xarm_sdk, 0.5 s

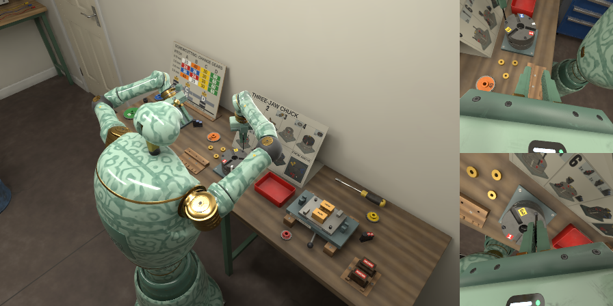R 531 6 162, -1 0 -100, 77 -64 0, 5. L 397 230 231, 0 -71 -70, -100 0 0, 22. Base. Camera -298 -771 1212, 49 51 -71, 70 -72 -3
right.set_servo_cartesian([531.3, 5.5, 161.9, -179.8, 0.2, 50.2])
right.set_gripper_position(35)
left.set_servo_cartesian([396.6, 230.3, 231.2, 180.0, -45.4, -89.7])
left.set_gripper_position(167)
base.move(0.0, 0.0, 0.0)

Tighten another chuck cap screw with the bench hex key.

right.set_servo_cartesian([531.4, 5.6, 165.0, -180.1, -0.2, 117.1])
right.set_gripper_position(3)
left.set_servo_cartesian([396.6, 230.2, 231.2, 180.0, -45.4, -89.7])
base.move(0.0, -0.1, 0.0)
